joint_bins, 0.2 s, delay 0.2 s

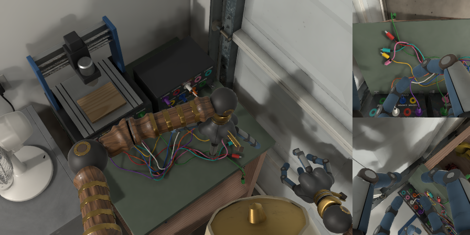R joints 106 60 -129 139 -4 -46 -47, 576 -323 923, 87 9 -49, -21 96 -20, 62, tips 0 -41 179, 41 0 179, 0 41 179, -40 0 179. L joints 19 78 -87 97 73 -94 60, 667 -38 978, 8 3 -100, -96 29 -7, 14, tips 0 17 162, 145 0 158, 0 -17 162, -146 0 158. Torso joints 355. Base. Camera 4 114 2301, 50 -2 -87, -9 -100 -3

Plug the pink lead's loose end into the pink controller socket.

96 105 157 129 148 71 137 81 128 128 128 128 128 128 128 128 128 128 128 128 134 123 126 122 132 135 89 19 128 128 128 128 128 128 128 128 128 128 128 128 128 128 128 128
